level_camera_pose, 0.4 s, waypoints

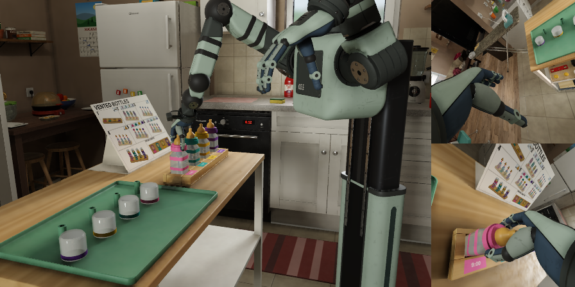R -135 311 1311, 0 100 0, -48 0 88, 50, tips 13 8 105, 20 70 105, 5 71 105, -9 36 47. L 121 48 622, 0 100 0, 96 0 26, 81, tips 13 10 103, 18 -89 104, 3 -90 105, -11 -90 102. Base. Camera 442, 0 23 97, 100 1 0
R466578578500600500452500588050t500500500i500500500m500500500r500500500 L530512405500600500596500526081t500500500i500500500m500500500r500500500 B500500500

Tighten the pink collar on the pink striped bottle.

R466578577500600499534501594035t503523497i500488499m501490498 L530512406
